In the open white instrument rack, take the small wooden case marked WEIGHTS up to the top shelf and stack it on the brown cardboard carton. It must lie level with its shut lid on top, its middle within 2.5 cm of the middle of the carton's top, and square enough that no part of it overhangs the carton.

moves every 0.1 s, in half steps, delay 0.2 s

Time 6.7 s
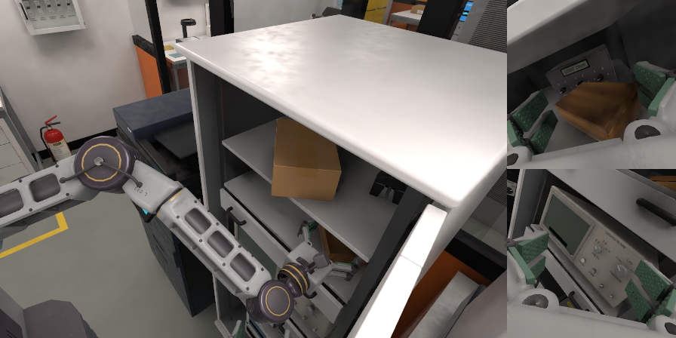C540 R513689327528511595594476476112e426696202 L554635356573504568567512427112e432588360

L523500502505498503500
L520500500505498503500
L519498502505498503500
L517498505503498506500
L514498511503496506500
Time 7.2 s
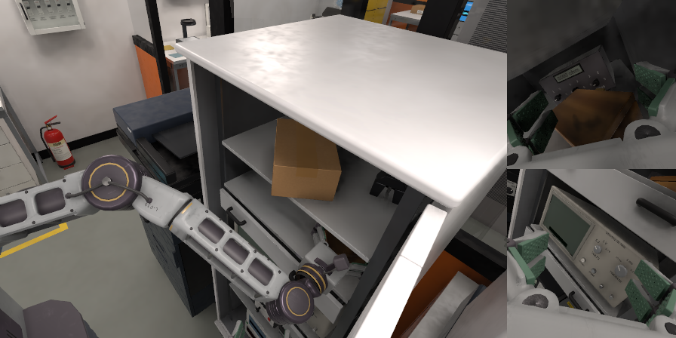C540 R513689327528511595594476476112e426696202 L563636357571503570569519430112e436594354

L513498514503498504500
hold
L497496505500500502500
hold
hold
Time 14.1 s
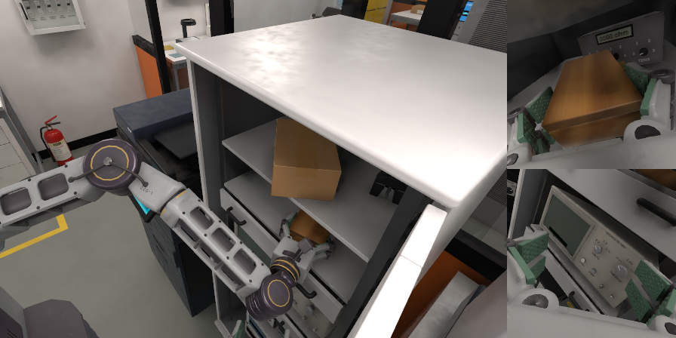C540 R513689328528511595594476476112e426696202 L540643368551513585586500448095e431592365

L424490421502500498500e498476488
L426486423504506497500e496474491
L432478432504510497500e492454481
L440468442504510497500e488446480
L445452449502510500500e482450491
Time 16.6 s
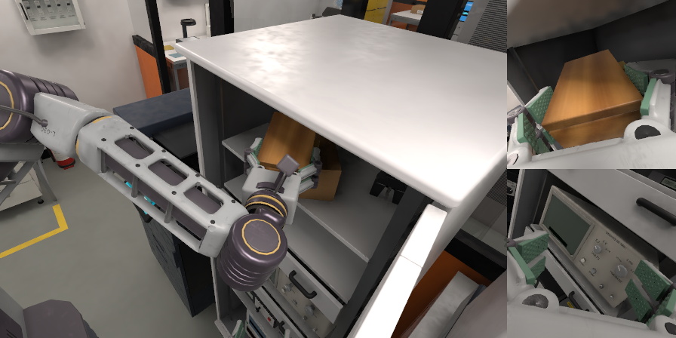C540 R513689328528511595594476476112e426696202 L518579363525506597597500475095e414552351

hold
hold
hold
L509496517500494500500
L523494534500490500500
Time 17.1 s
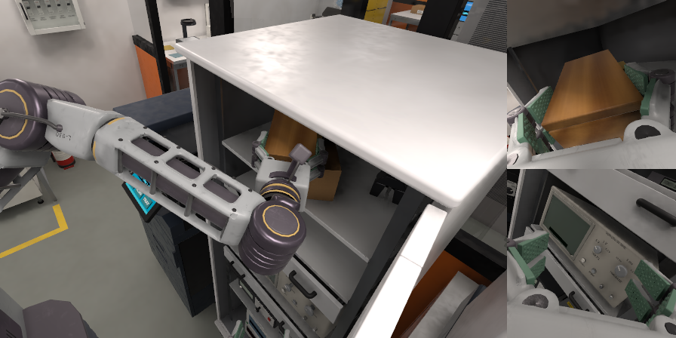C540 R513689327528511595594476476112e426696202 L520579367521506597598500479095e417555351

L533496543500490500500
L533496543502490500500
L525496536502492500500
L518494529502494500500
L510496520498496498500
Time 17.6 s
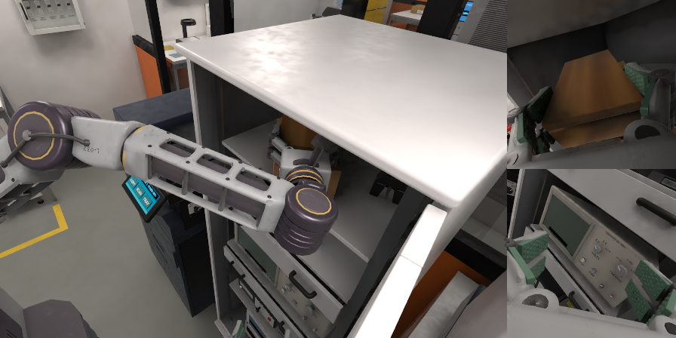C540 R513689328528511595594476476112e426696202 L529579377511507599599500489095e425564347

L505500515496496499500
L502502512494498501500
L502502508494498501500
L499502506494500499500
L496502503494500499500
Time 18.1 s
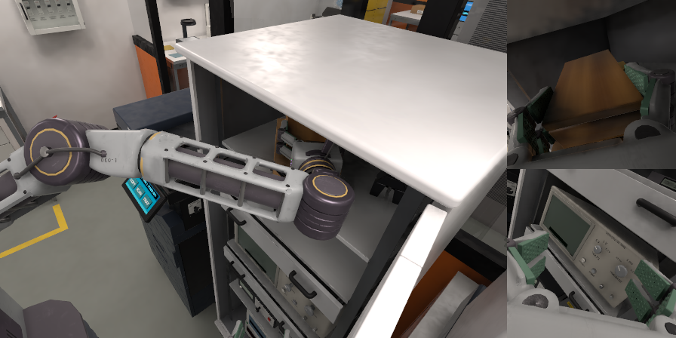C540 R513689327528511595594476476112e425696202 L532580381508512599600500492095e429569346

L494500503494500501500
L496502503494500501500
L496502503494500499500
L496500501494500499500
L494498501
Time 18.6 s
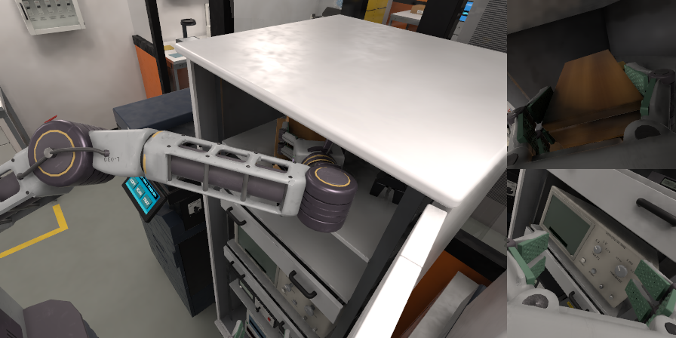C540 R513689327528511595594476476112e426696202 L533581382508519598600500492095e429570347

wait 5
L494496501
hold
hold
hold
L488494500
L484494501
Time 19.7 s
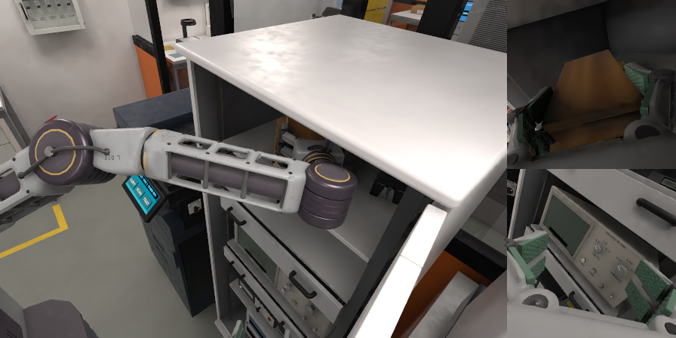C540 R513689327528511595594476476112e426696202 L533582382508521598600500492095e429569347

L486496501
L488498500
L492498500
hold
hold
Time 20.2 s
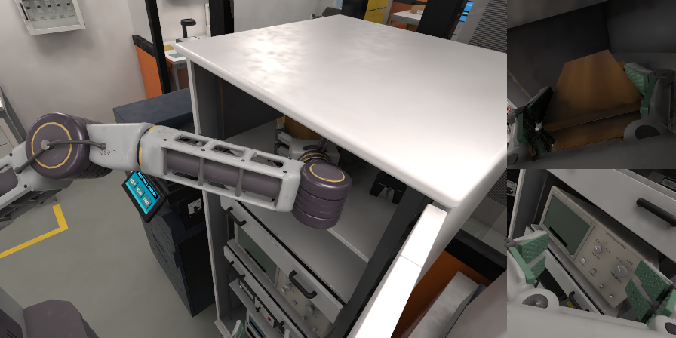C540 R513689327528511595594476476112e426696202 L531582382508521598600500492095e427568349

L494498499500500500517
hold
hold
hold
L496498491
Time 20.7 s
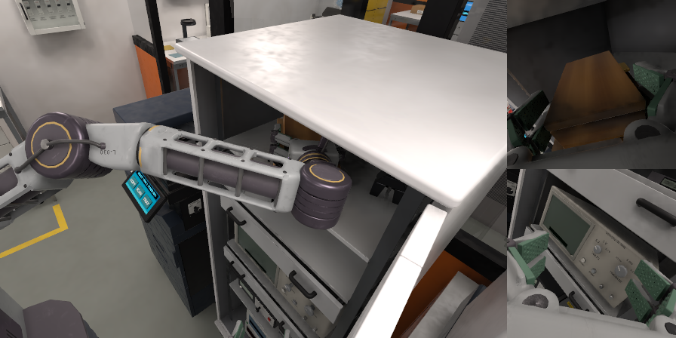C540 R513689327528511595594476476112e426696202 L531582382508521597600500492112e427568349

L495498473
L493496454
L491496445502502500500
L485496444504504499500
L478498447504510499500
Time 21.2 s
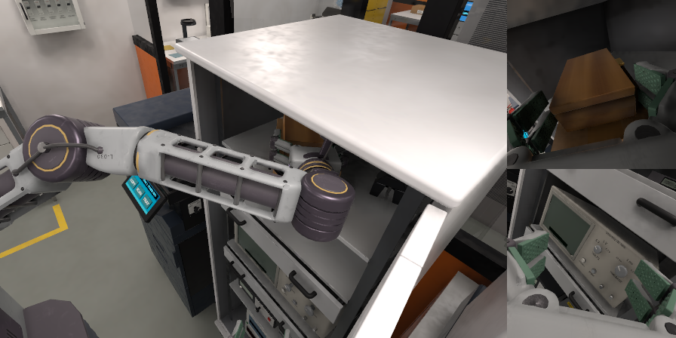C540 R513689327528511595594476476112e426696202 L530582374508520598600500491112e428567345

L470498451502516500500
L460498453500520500500
L454496452500522500500
L447496449500526500500
L447498449500528500500
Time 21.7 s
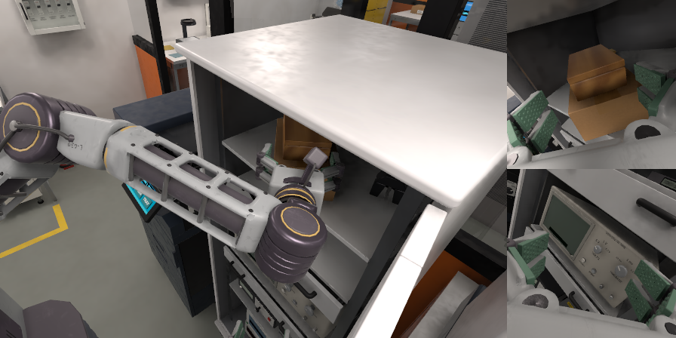C540 R513689327528511596594476476112e426696202 L523582361522518596598500478112e422559348

L455498458500524500500e458468522
L466498472500516500500
L481498485500508500500
hold
hold
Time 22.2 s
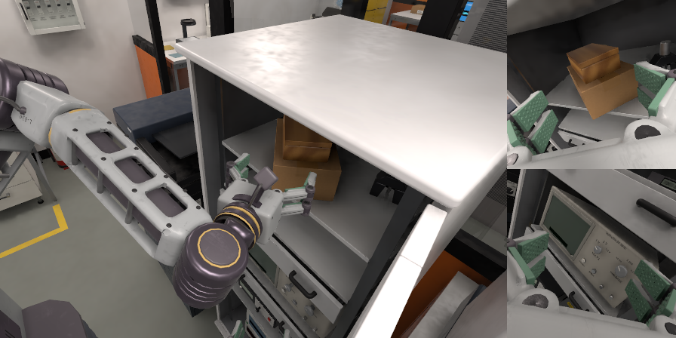C540 R512689327528511596594476476112e426696202 L512582350542517589591500458112e409549355

hold
hold
hold
hold
L496496501
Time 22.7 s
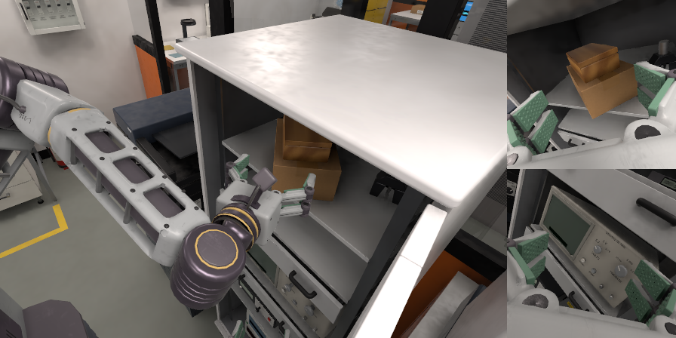C540 R513689327528511595594476476112e426696202 L513582350541517589591500458112e409549355

hold
hold
hold
hold
hold
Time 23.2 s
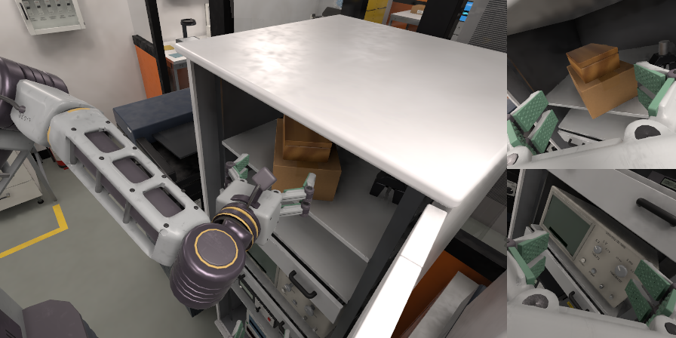C540 R513689327528511595594476476112e426696202 L513582350541517589591500458112e409549355

hold
hold
hold
hold
hold
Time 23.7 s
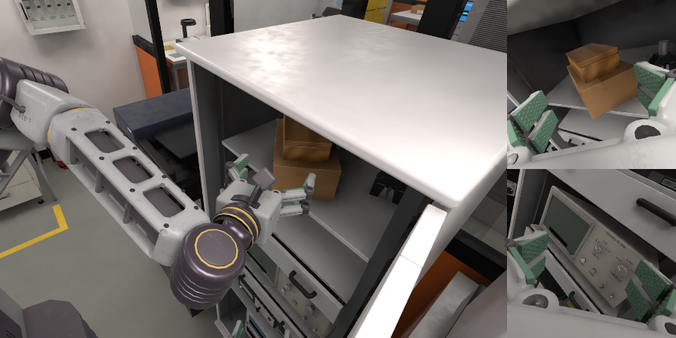C540 R513689327528511595594476476112e426696202 L513582350541517589591500458112e409549355

done
